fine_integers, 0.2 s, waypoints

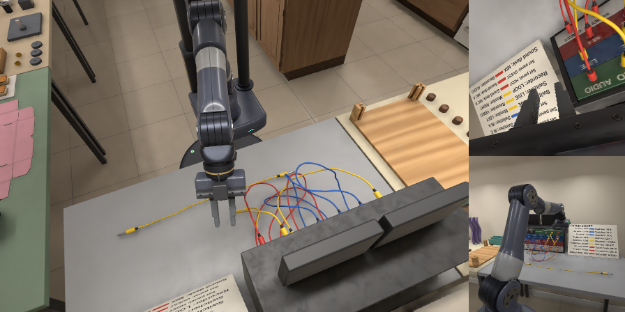R 652 -174 238, 55 -18 -82, 32 95 1, 27. Base. Camera 927 -212 886, -56 16 -82, 36 93 -6
65176,-17450,23809,4089,24969,-1193,2652,0,0,0

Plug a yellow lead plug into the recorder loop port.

57252,-27934,19719,9555,23675,-2963,2652,27,32,1
